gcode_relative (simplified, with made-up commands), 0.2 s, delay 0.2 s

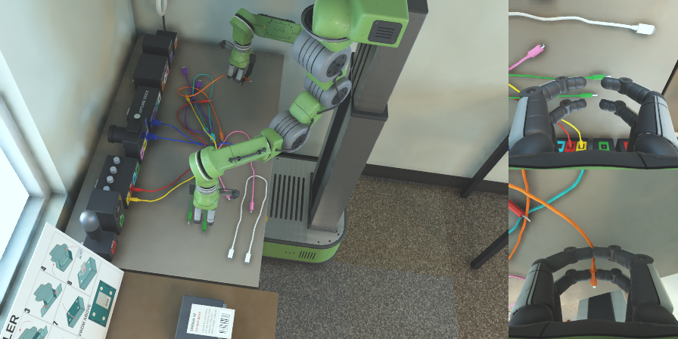R 305 -127 57, 0 1 -100, -38 -92 -1, 0, tips 18 -5 129, 18 5 129, -18 10 129, -18 -10 129. L 329 453 74, 0 0 -100, 0 100 0, 18, tips 18 17 131, 18 -17 130, -18 -17 130, -18 17 130. Base. Camera 207 1142 1337, 0 -57 -82, -99 -11 8

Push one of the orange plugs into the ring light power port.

T1 G91 G1 X24.1 Y-20.1 Z-0.1 A0.3 B0.2 C-17.8 S0.0
T2 G91 G1 X0.3 Y0.0 Z-0.1 A0.0 B0.0 C0.0 S18.0
